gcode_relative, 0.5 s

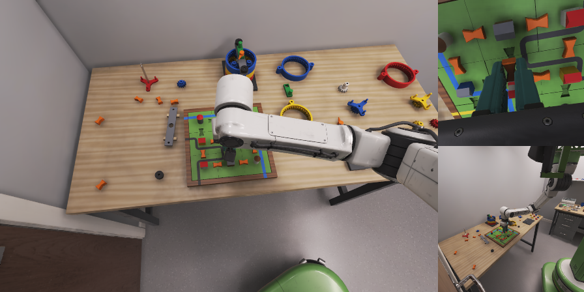R 715 2 67, 0 0 -100, 40 92 0, 15. Base. Head -30 65. Camera 495 165 645, 37 -21 -91, -50 -87 0

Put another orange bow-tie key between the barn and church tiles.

G91 G1 X-0.6 Y0.4 Z-27.4 A0.0 B0.0 C-0.3 S9.0
